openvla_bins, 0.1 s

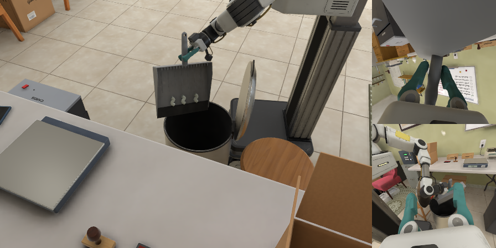R 60 -614 1205, 7 77 -63, -99 -1 -13, 72. L -8 -265 1154, -73 67 -14, 43 28 -86, 21. Camera 1457, 0 -68 -73

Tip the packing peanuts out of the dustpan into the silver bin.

128 128 128 128 128 128 255 137 139 119 141 118 132 1
